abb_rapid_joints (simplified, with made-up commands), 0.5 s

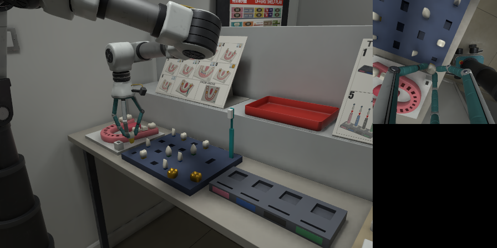R joints 55 58 -79 118 -116 82 93, 358 -195 76, 0 0 -100, -84 55 0, 18, tips 0 -26 200, 8 5 199, -9 5 199. Torso joints 500. Base. Camera -445 -721 466, 88 32 -36, 33 -94 -3
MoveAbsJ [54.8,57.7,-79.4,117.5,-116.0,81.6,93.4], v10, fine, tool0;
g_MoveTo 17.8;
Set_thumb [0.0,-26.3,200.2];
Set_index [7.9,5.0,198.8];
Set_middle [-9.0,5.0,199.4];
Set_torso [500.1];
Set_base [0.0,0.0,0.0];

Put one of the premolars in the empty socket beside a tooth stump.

MoveAbsJ [59.1,36.2,-74.1,99.7,-115.0,90.9,123.4], v300, fine, tool0;
g_MoveTo 3.2;
Set_thumb [0.0,-18.9,198.9];
Set_index [2.9,1.0,196.9];
Set_middle [-3.5,-0.8,196.8];
Set_base [-0.1,0.1,0.0];
